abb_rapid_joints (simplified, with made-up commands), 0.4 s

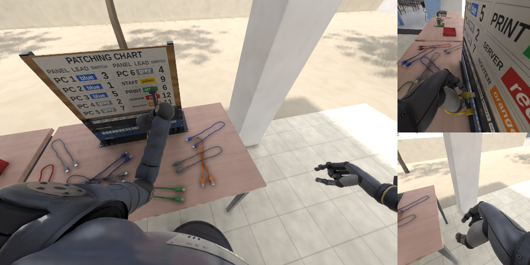R joints -12 41 25 118 73 -69 25, 449 -336 992, 9 64 -77, 99 -14 0, 17, tips 15 25 124, 15 69 126, 6 43 74, -10 40 66, -22 39 60. L joints 19 8 2 106 -44 -111 119, 506 430 969, 53 35 -77, 64 -76 9, 3, tips 11 -34 124, 16 -60 125, 6 -45 63, -11 -43 55, -22 -42 51. Torso joints 754. Base. Head 18 50. Camera 123 24 1461, 61 20 -76, 31 -95 0
T_ROB_R: MoveAbsJ [-11.7,41.3,25.0,117.7,73.3,-69.0,24.7], v10, fine, tool0;
T_ROB_R: g_MoveTo 16.6;
T_ROB_R: Set_thumb [14.9,24.6,124.3];
T_ROB_R: Set_index [15.4,68.8,125.7];
T_ROB_R: Set_middle [6.3,43.5,74.3];
T_ROB_R: Set_ring [-9.9,40.4,66.1];
T_ROB_R: Set_little [-21.6,39.3,59.8];
T_ROB_L: MoveAbsJ [19.5,8.0,2.2,106.4,-44.2,-111.2,118.6], v10, fine, tool0;
T_ROB_L: g_MoveTo 3.4;
T_ROB_L: Set_thumb [10.9,-33.8,123.9];
T_ROB_L: Set_index [16.1,-59.7,125.1];
T_ROB_L: Set_middle [6.4,-44.8,62.6];
T_ROB_L: Set_ring [-10.5,-43.4,55.4];
T_ROB_L: Set_little [-22.1,-41.9,50.6];
Set_torso [754.0];
Set_base [0.0,0.0,0.0];
Set_head [18.2,49.8];

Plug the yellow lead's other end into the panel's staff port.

T_ROB_R: MoveAbsJ [-11.6,41.3,25.0,117.7,73.3,-69.0,24.8], v10, fine, tool0;
T_ROB_R: Set_thumb [14.7,24.5,124.3];
T_ROB_R: Set_index [15.3,69.2,125.7];
T_ROB_R: Set_middle [6.2,43.5,74.3];
T_ROB_R: Set_little [-21.4,39.3,59.9];
T_ROB_L: MoveAbsJ [19.9,7.8,2.9,106.1,-43.5,-110.6,118.9], v10, fine, tool0;
T_ROB_L: g_MoveTo 0.0;
T_ROB_L: Set_thumb [12.7,-43.7,121.1];
T_ROB_L: Set_index [17.5,-49.8,121.8];
T_ROB_L: Set_middle [6.4,-44.1,63.3];
T_ROB_L: Set_ring [-10.8,-43.7,55.2];
T_ROB_L: Set_little [-21.6,-41.7,50.7];
Set_base [0.2,0.0,0.0];
